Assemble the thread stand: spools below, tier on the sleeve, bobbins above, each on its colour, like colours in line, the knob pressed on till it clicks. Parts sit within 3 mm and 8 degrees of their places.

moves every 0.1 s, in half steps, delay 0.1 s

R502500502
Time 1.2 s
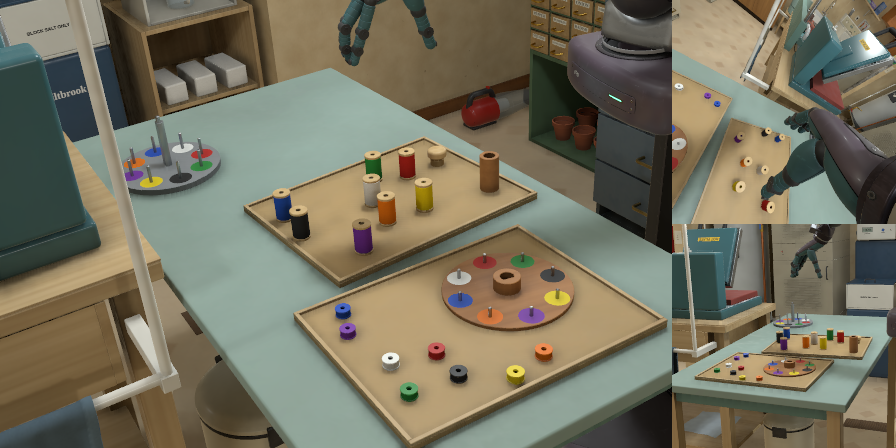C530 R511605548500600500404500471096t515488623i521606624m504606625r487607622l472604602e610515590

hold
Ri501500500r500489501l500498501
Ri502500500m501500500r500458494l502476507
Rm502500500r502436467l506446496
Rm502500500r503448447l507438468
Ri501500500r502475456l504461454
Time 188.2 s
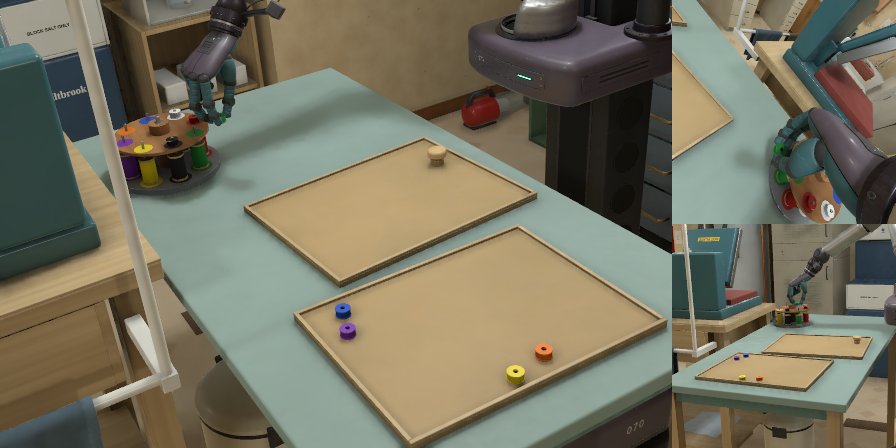C530 R434646603500600499434500425014t516532624i524560626m506562625r490543556l478542551e518548659

R426520566502524501500t501509497
R450526547
R470524527i498494498
Rt501511497i498493498
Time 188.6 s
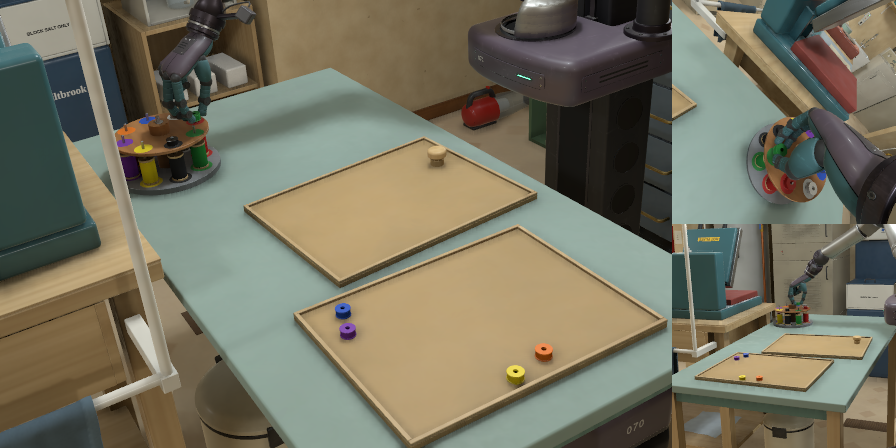C530 R421650614501600500425500434014t515532624i524560626m506562625r490543556l478542551e512555660

R497508503
Rt501512496
Ri499493497
hold
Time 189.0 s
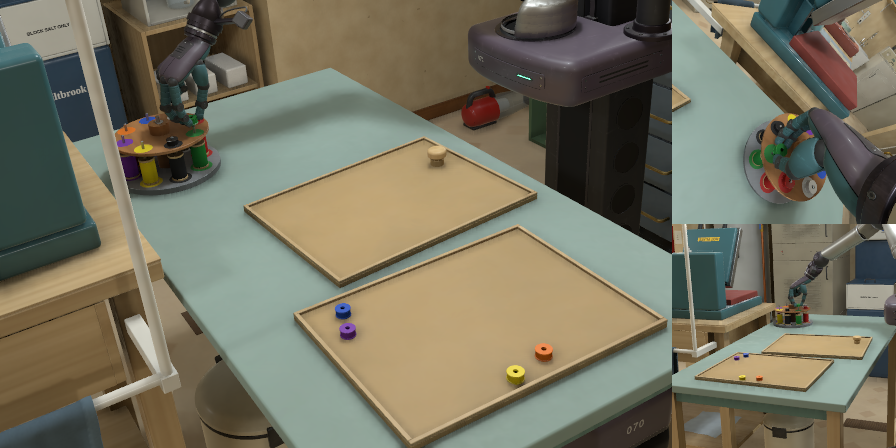C530 R420652614500600500425500434014t515532624i524560626m506562625r490543556l478542551e512556660

hold
hold
R503496499
hold
hold
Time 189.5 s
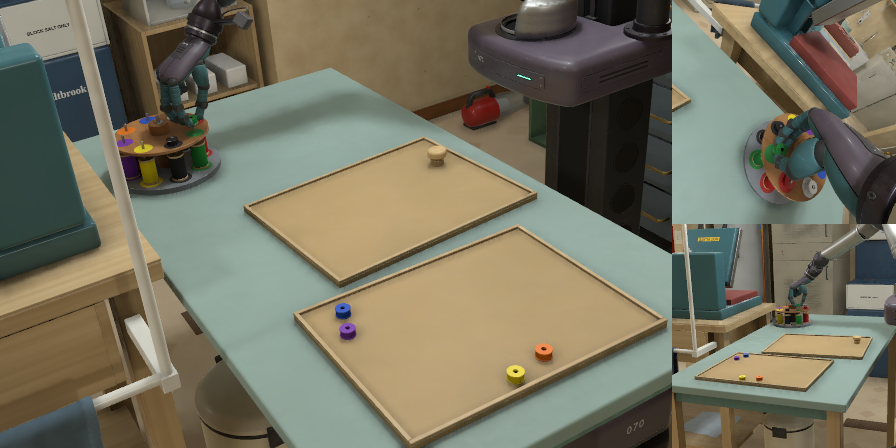C530 R420651614500600500425500434014t515532624i524560625m506562625r490543556l478542551e512556660

hold
R504498500
R504500500
R504502500
hold
R502506501
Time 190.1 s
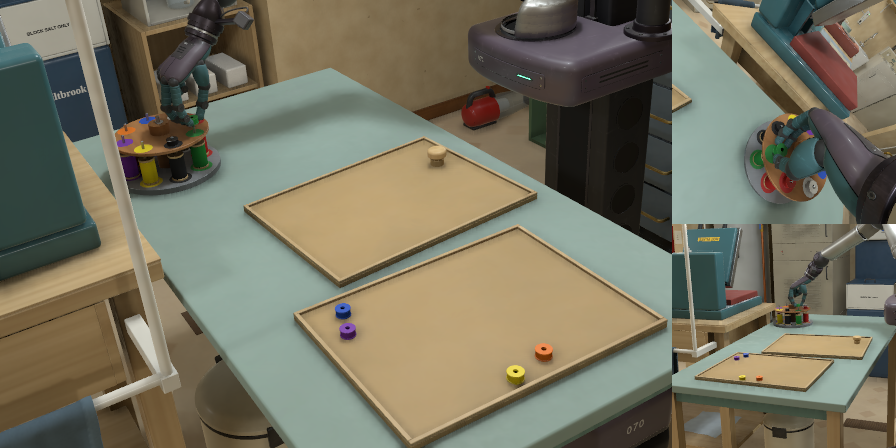C530 R421652614500600500425500434014t515532624i524560625m506562625r490543556l478542551e512556660

R502508501
R502510501
R503512499
R503512499
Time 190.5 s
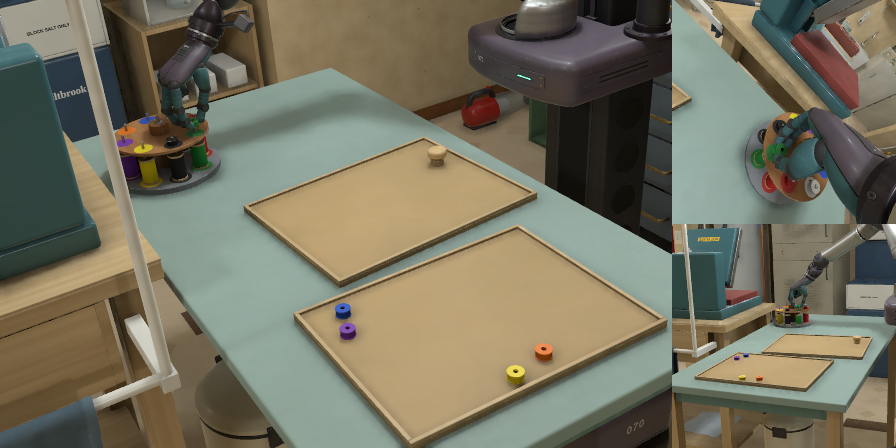C530 R421653614500600500425500434014t515532624i524560625m506562625r490543556l478542551e511557660

R503514499
R503514499
R503512499t502511497m500495498
hold
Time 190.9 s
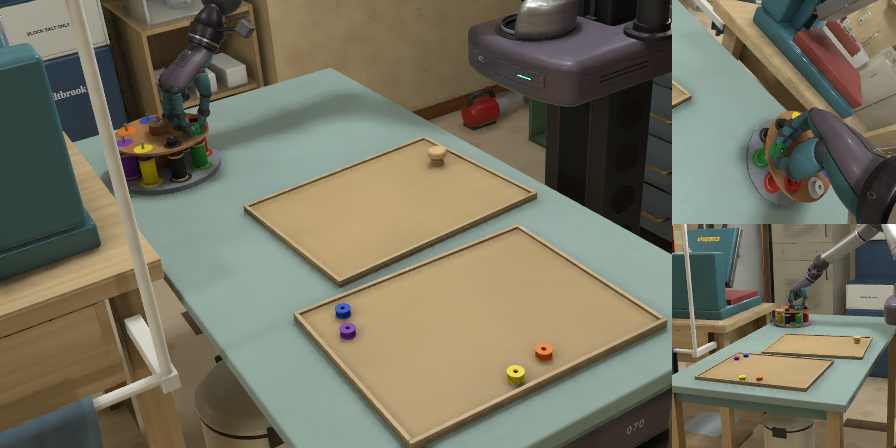C530 R421656614500600500425500434014t515532624i524560625m506562625r490543556l478542551e511558660

hold
hold
Rt502509498i499494499
R502496501t501504499i499498499m500498499
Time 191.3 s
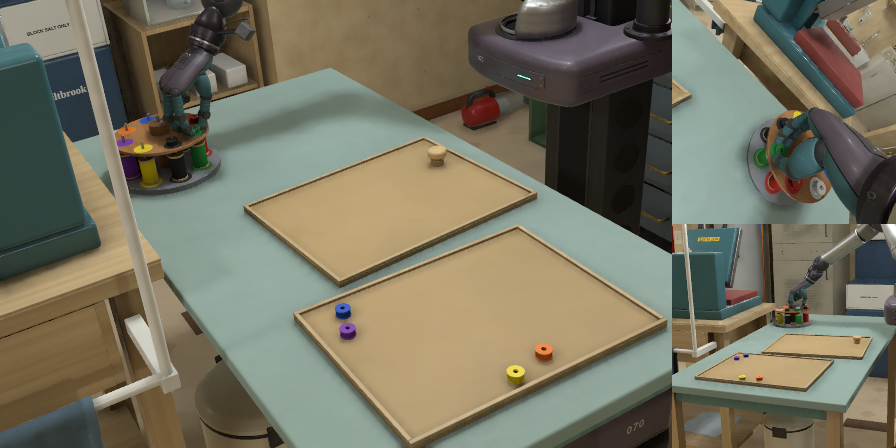C530 R421656614500600500425500434014t515532624i524560625m506562625r490543556l478542551e510558660

Rt500499500i500501500m500501500
R502492501t500497500i500503500m500503500
R506474496t500495500i500505500m500505500
R509454486500496500500t500494500i500508500m500506500r500499504l500500502
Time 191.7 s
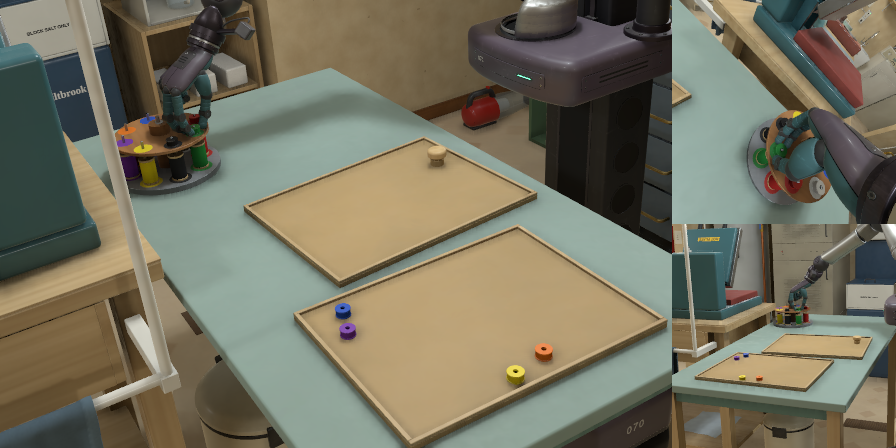C530 R421655614500600500425500434020t515529624i524563625m506564625r490543556l478542551e511558660

R526446454500492500500t500496500i500506500l500499503
R544452418500486500500r501497504l501498506
R558466387500482500500i499501500r500499505l500499504
R565480375500482500500r500499505l500500503
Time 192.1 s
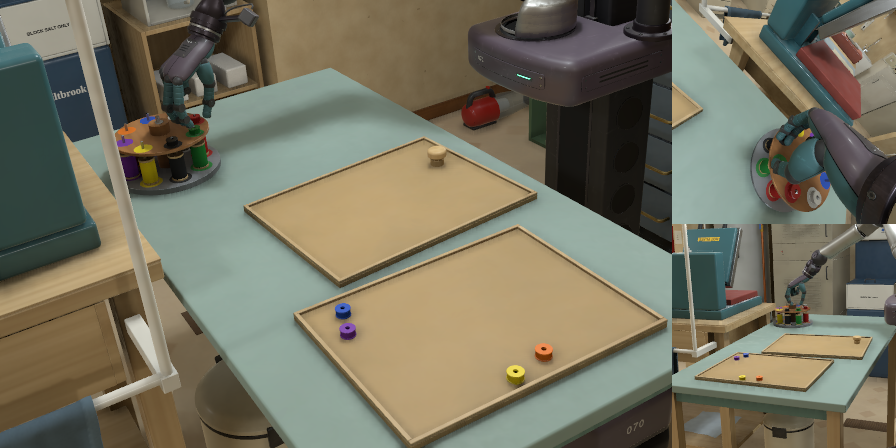C530 R425648606500600500428500431029t515525624i524569626m506569625r490540561l478540556e513553658

R566490371500480500500r500500504l500500502
R568496372500480500500
R566496371500480500500r500500501
R568498372500480500500r500500501l501500501
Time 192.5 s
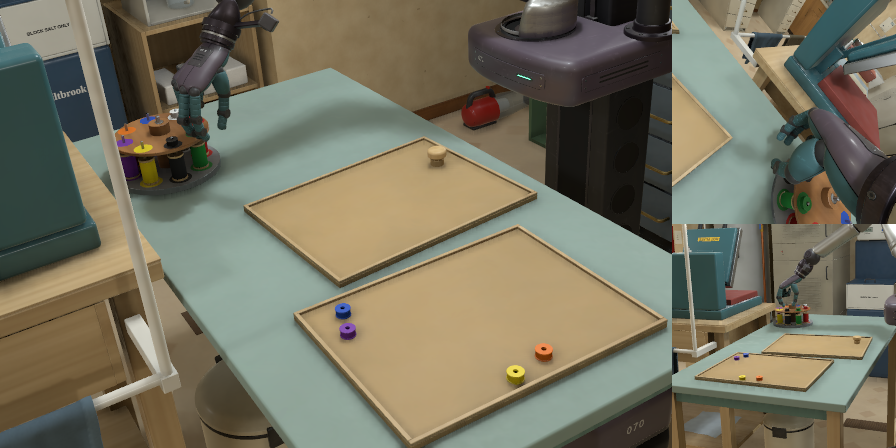C530 R436647583500600500437500422030t515525624i523569625m506569625r490540565l478540558e513547647

R566498371500482500500
R568498372500482500500l500499501
R566498371499482502500l500499501
R569498370499480502500
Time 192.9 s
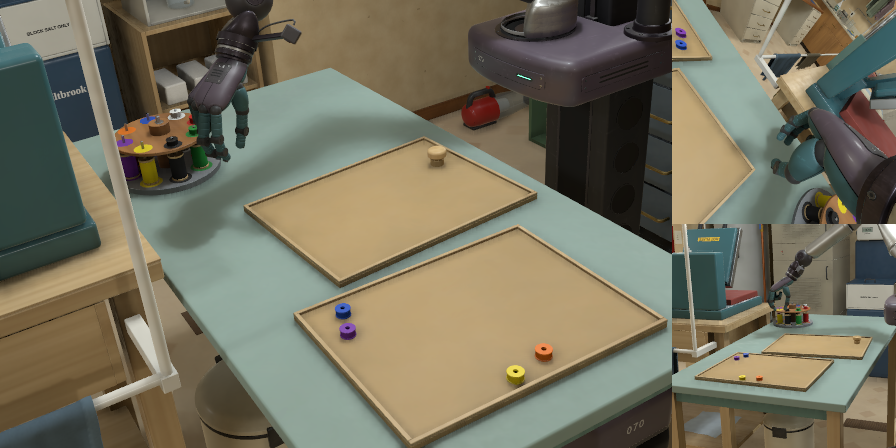C530 R445647565500600501444500417030t515525624i523569625m506569625r490540566l479539559e513545639

R569498370498480499500
R568500372498480499500
R565498373500480500500
R566500371500480500500
